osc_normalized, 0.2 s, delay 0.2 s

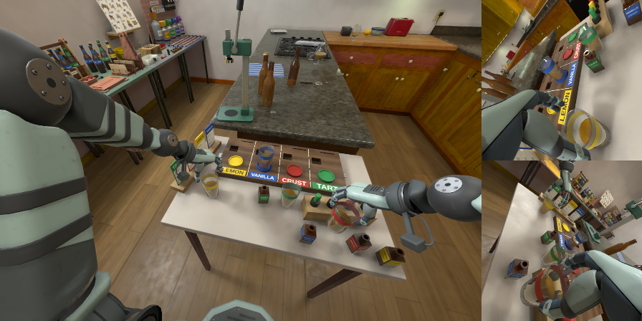R 405 -196 169, 0 0 -100, 65 76 0, 53, tips 12 7 105, 20 72 106, 5 73 105, -9 36 47. L 488 209 118, 0 0 -100, -76 65 0, 73, tips 13 3 104, 20 -82 105, 6 -82 105, -8 -34 55. Base. Camera 132 17 579, 68 16 -71, 22 -98 0

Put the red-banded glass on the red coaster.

[0.247, 0.103, 0.038, -0.001, 0.005, -0.049, 0.06, 0.000, 0.000, 0.000, 0.000, 0.000, 0.000, 0.000, 0.000, 0.000, 0.000, 0.000, 0.000, 0.002, 0.001, -0.001, 0.000, 0.000, 0.000, -0.80, 0.000, 0.000, 0.000, 0.000, 0.000, 0.000, 0.000, 0.000, 0.000, 0.000, 0.000, 0.000, 0.000, 0.000, 0.000]
